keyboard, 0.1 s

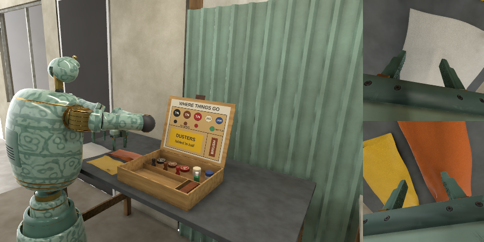R -368 524 1414, 0 100 0, 63 0 78, 69. L -544 524 1549, -2 100 -3, -62 -4 -79, 69. Base. Camera 599, 1 23 97, 100 -4 0

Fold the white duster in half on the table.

R> a12 w6 L> a12 w7
